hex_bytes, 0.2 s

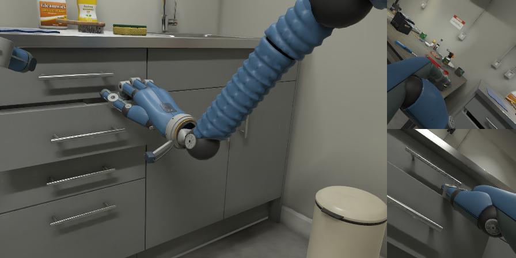R -177 286 1004, -52 53 67, -33 -85 42, 0, tips 106 152 127, 41 130 168, 9 135 177, -24 127 169. L -296 39 416, 2 29 96, 100 8 -5, 154, tips 26 17 196, 37 -167 199, 7 -168 200, -22 -169 194. Camera 324, 1 28 96, 100 -5 0

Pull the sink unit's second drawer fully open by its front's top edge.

80076F71082E7FD800FFF8008008008008008008008008008008008007FF7FD7FE800800800000800800800800800800800800800800800800
